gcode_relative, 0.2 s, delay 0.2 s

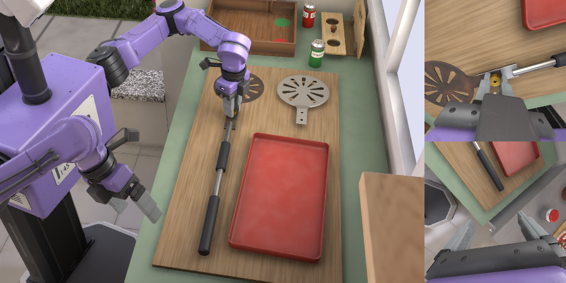R 408 -159 185, 41 11 -90, 90 -16 40, 94. L 407 353 43, 0 0 -100, -24 -97 0, 23. Camera 793 -631 969, -30 64 -71, 91 41 -1

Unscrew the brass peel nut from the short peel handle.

T2 G91 G1 X0.1 Y0.0 Z0.3 A0.0 B0.0 C-6.9 S33.3
